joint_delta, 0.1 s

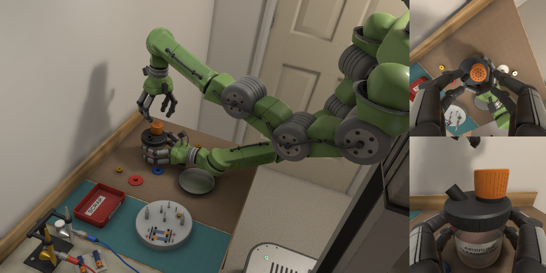R joints -36 -1 40 45 81 44 -9, 679 45 51, 99 -4 -12, -4 -100 0, 73, tips 18 -44 146, 18 45 147, -18 46 146, -18 -45 146. L joints -16 58 33 15 130 134 -158, 672 28 178, 0 0 -100, -56 -83 0, 51, tips 18 34 147, 18 -34 146, -18 -34 146, -18 34 146. Torso joints 648. Base. Camera 264 901 828, 20 -77 -60, -93 -34 12

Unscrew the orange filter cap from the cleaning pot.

R500499500500502499500485t500531493i500454487m500454488r500546487 L499475485525519473519491t500495500i500505500m500505500r500495500 B500500500
